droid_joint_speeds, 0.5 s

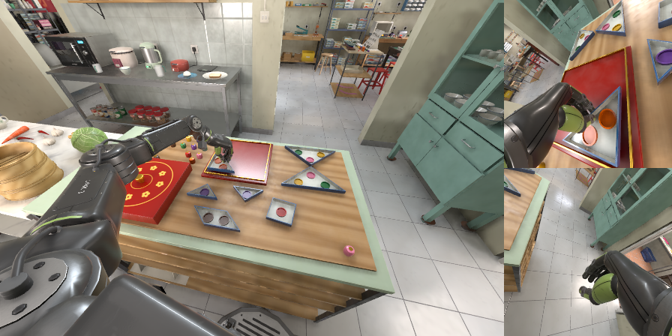R joints 98 119 -87 137 -106 69 -145, 289 -445 185, 0 0 -100, 97 -25 -1, 15, tips 15 32 125, 21 62 125, 4 62 125, -12 62 122, -27 64 109. L joints 72 51 -78 55 112 -55 -55, 605 372 52, 3 1 -100, -69 72 -2, 0, tips 16 -40 124, 23 -53 125, 4 -51 126, -12 -48 121, -28 -50 109. Torso joints 413. Base. Head 22 43. Camera 98 31 566, 67 28 -69, 38 -92 0

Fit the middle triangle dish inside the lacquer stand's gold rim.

[0.00, 0.00, 0.00, 0.00, 0.00, 0.00, 0.00, 0.85, 0.000, 0.000, 0.000, 0.000, 0.000, 0.000, 0.000, 0.000, 0.000, 0.000, 0.000, 0.000, 0.000, 0.000, 0.000, -0.02, 0.07, -0.08, 0.06, 0.08, 0.07, -0.04, 1.00, 0.000, 0.000, 0.000, 0.000, 0.002, -0.002, 0.000, -0.002, 0.000, 0.000, 0.003, -0.002, 0.000, 0.000, 0.000, 0.001, 0.000, 0.000, 0.000, 0.00, 0.00]
